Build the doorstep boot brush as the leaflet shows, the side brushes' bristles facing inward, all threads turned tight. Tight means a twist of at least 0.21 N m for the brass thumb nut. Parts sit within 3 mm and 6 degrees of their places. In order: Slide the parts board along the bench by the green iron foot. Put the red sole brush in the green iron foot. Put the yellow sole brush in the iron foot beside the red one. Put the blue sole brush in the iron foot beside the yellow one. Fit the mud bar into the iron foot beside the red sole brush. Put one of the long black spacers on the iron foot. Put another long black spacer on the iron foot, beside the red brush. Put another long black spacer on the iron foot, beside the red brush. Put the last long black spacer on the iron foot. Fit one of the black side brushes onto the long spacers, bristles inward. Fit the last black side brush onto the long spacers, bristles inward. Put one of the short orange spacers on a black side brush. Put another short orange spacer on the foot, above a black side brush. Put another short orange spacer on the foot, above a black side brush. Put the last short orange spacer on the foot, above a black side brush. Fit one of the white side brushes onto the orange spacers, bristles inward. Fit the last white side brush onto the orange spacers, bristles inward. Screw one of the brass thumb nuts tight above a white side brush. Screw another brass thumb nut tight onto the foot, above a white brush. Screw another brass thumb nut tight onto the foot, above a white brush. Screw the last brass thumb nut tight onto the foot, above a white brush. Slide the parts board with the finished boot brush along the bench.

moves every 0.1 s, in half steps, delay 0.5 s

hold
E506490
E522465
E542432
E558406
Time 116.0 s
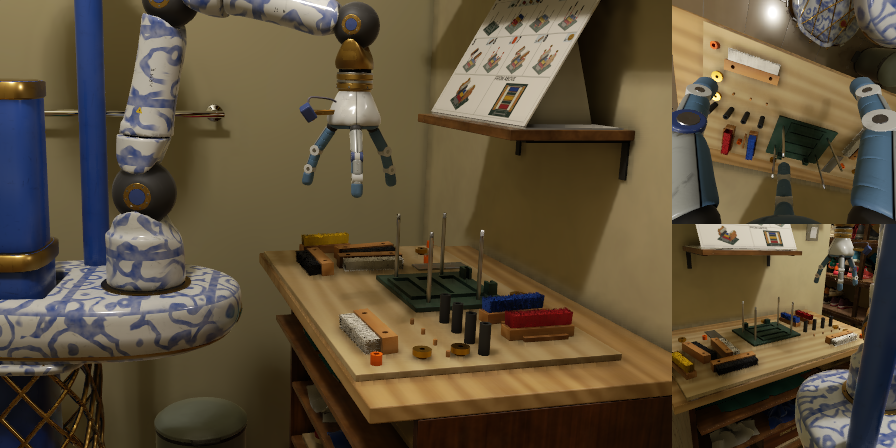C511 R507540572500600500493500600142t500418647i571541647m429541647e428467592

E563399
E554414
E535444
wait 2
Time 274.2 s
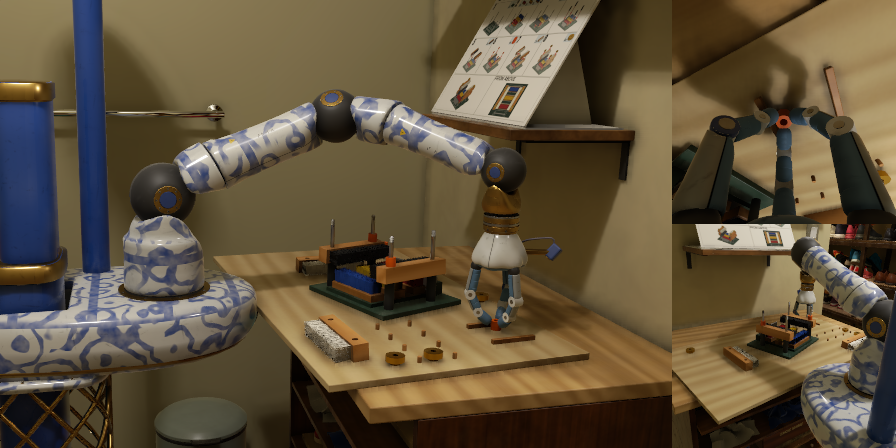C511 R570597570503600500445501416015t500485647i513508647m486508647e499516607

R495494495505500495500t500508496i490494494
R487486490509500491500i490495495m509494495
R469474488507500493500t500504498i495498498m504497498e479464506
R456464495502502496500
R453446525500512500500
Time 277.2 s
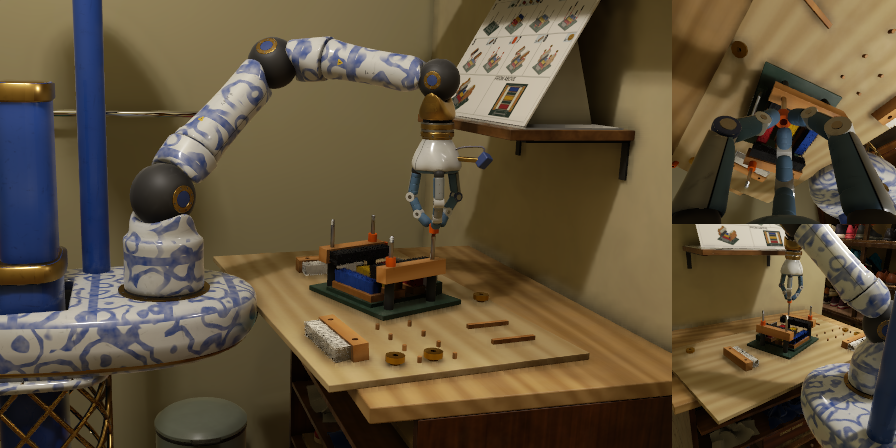C511 R546562601503600500414502449012t500486646i512507646m487508646e469493630

R500556500
R500550500
R498530500
hold
Ri495497497m505496498
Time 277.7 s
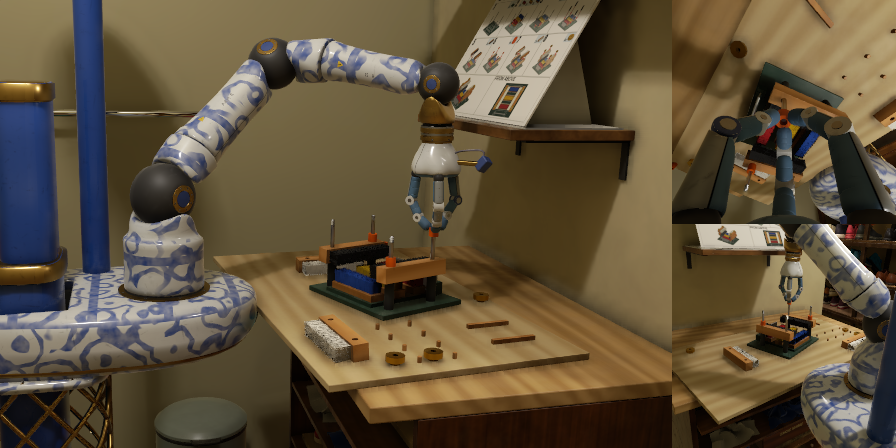C511 R546565601503600500414503449012t500486646i512507646m487508646e470494631

R500500500
Rt500503498i496498498m504497498
Rt500501499i499499499m501499499
R500498500t500499500i501500500m500501500
Rt500499500i501501500m499501500
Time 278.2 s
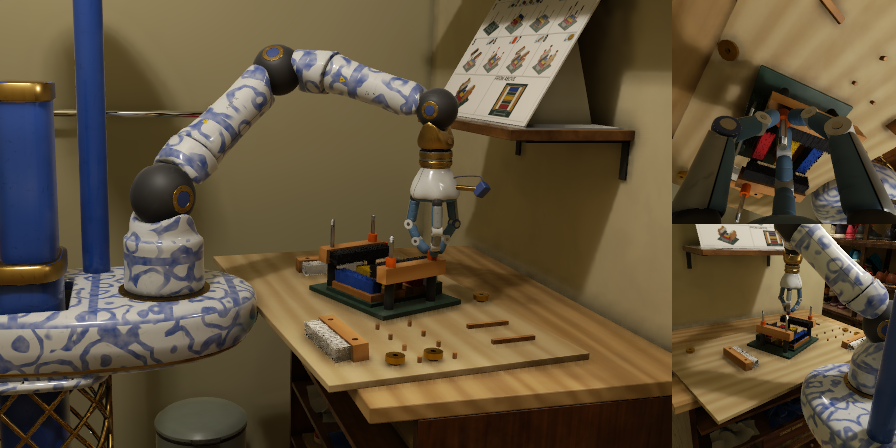C511 R546574601503600500414503449012t500486646i512507646m487508646e471496632

R500494500t500498500i502501500m499501500e502504504
R500476500t500498500i502501500m498501500
R500454500t500495500i505503500m496503500
R500430500m496502500
R500422502
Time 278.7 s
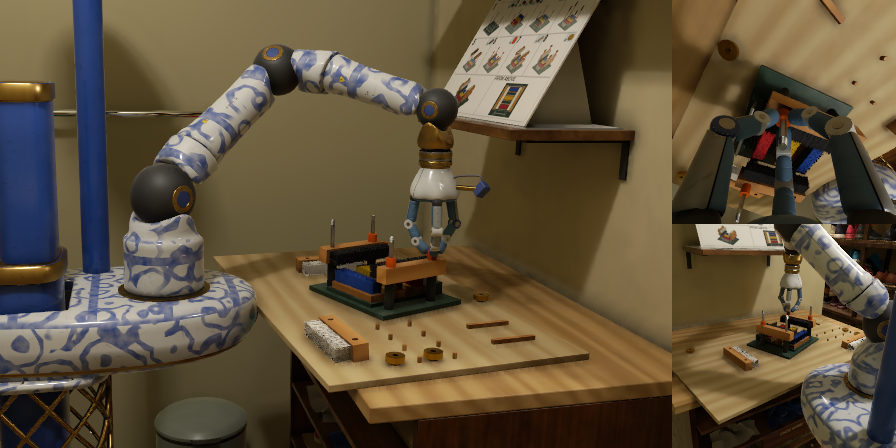C511 R546574601503600500414503449015t500485646i513507646m486508646e471496632

R498444520500496500500t500498500
R493476541500492500500t500499500m500499500
R489506573502488500500m500500501
R484524599502482498500t500501500e465508538
R480534614502480498500e461512544
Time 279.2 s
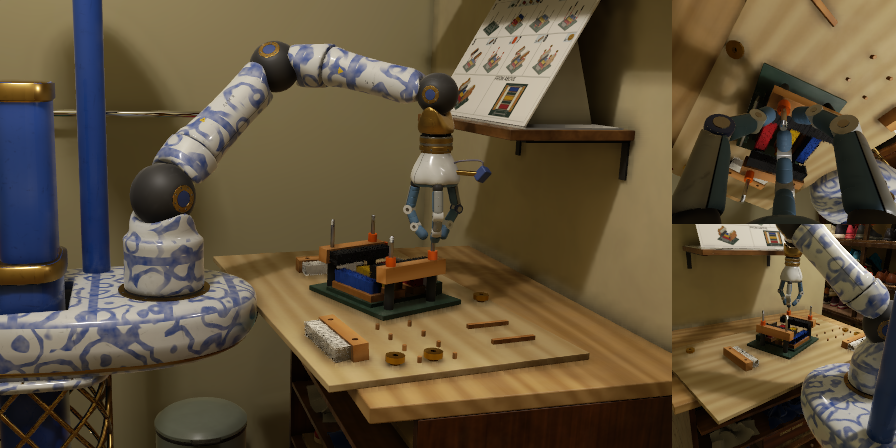C511 R546563601503600500414503449025t500479646i518510646m482510646e468493630

R478536620502478498500i500500501e461512542
R480534620504478497500e465512538
R480534620504480497500m500500499
R480534620504480497500
R480532620504478497500
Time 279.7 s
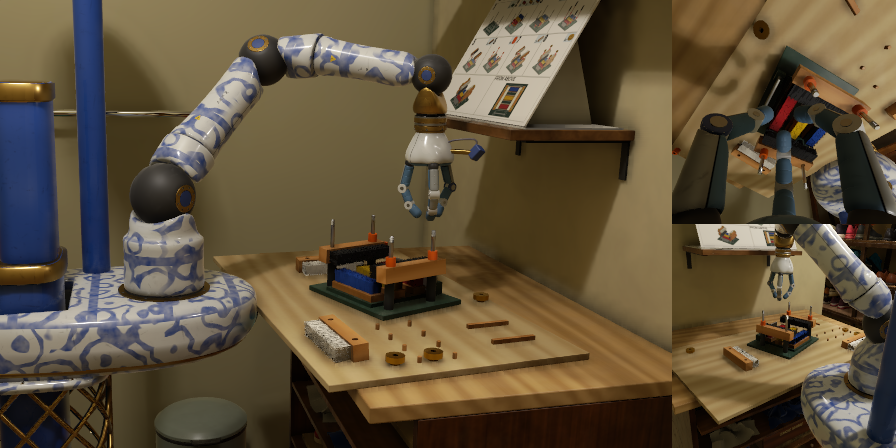C511 R543561618504600501420504440027t500479646i518510646m482510647e461493637

R480534620502478496500
R480534620502478496500
R482534621502480496500e488536533
R482532619504480497500e490540533
R484532619504480497500e496544530
